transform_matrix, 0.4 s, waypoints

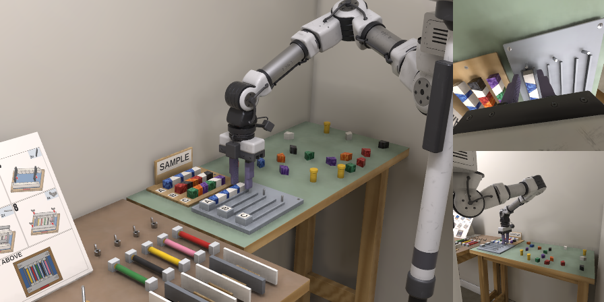R 606 266 39, -2 -1 -100, -97 -25 2, 35. Base. Camera -589 1162 701, 76 -54 -36, -57 -82 1
matrix: 0.255 -0.967 -0.018 0.606 -0.967 -0.255 -0.008 0.266 0.003 0.020 -1.000 0.039; gripper: 0.035
base: 0.000 0.000 0.000

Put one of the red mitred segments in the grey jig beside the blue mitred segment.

matrix: 0.254 -0.967 -0.030 0.607 -0.967 -0.254 -0.011 0.259 0.003 0.031 -1.000 0.054
base: 0.000 0.001 0.001
